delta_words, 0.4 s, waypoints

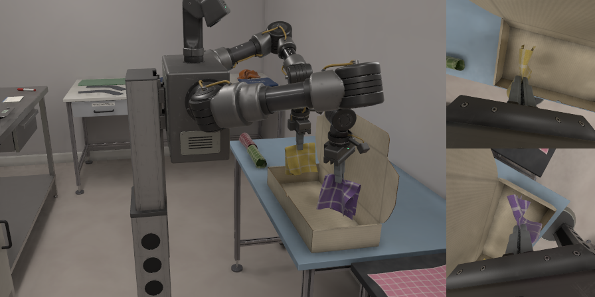R 353 549 1255, 10 99 12, -65 15 -75, 3. L 293 578 1629, 5 99 12, 18 11 -98, 3. Base. Camera 776, 0 34 94, 100 1 0

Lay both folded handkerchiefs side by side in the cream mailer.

R right 2 near 16 ccw 5 open 1 L down 40 away 2 tipaway 4 open 1 B500500500
